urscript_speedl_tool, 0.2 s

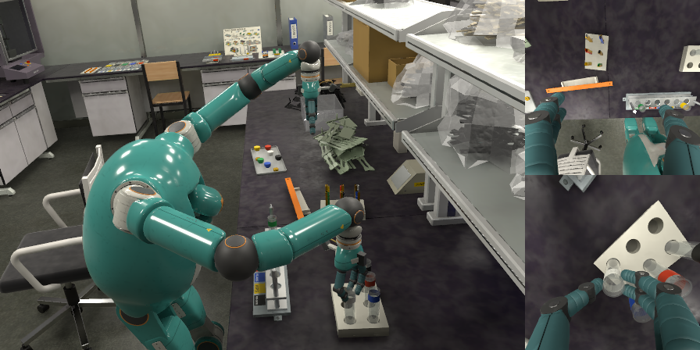R 159 779 943, 0 100 0, 68 0 74, 23, tips 0 -21 145, 12 20 146, -12 20 146. L 126 500 1481, 0 100 -1, -8 -1 -100, 126, tips 0 75 145, 12 -74 147, -12 -74 147. Base. Camera 1702, -3 42 91, 100 8 0

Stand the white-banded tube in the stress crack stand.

speedl(in_tool([0.000, 0.000, 0.000, 0.00, 0.00, 0.00]), a=5) # right
rq_move(245) # right
set_thumb([0.000, 0.106, -0.058]) # right
set_index([0.000, -0.082, -0.038]) # right
set_middle([0.000, -0.079, -0.035]) # right
speedl(in_tool([0.000, 0.000, 0.000, 0.00, 0.00, 0.00]), a=5) # left
rq_move(0) # left
set_thumb([0.000, 0.000, 0.000]) # left
set_index([0.000, 0.000, 0.000]) # left
set_middle([0.000, 0.000, 0.000]) # left
set_base([0.000, 0.000, 0.00])
